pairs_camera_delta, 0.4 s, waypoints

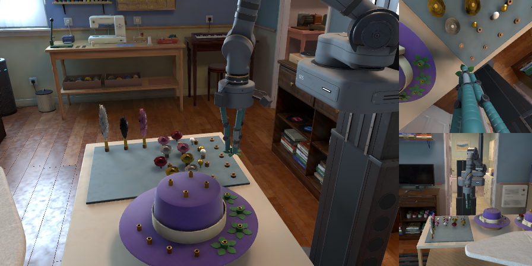R 101 41 991, -1 91 41, -24 -40 88, 17. Camera 1336, 0 -91 -41

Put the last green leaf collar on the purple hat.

position x=-43 y=+10 z=-157 rotation rx=-0.5 ry=+6.0 rz=+2.3 grip=-10
